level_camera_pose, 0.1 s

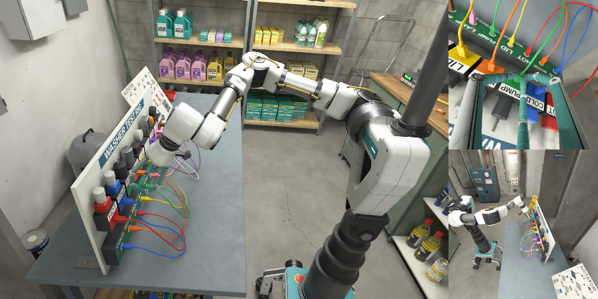R -234 578 598, -51 86 2, -4 0 -100, 4, tips 0 -19 197, 3 1 199, -3 2 199. Base. Camera 783, 3 57 82, 100 -6 0
R442645400449586502496500400004t500500500i500500500m500500500 B500500500

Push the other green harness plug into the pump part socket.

R438645400448586502496500400071t500536485i450472463m550472462
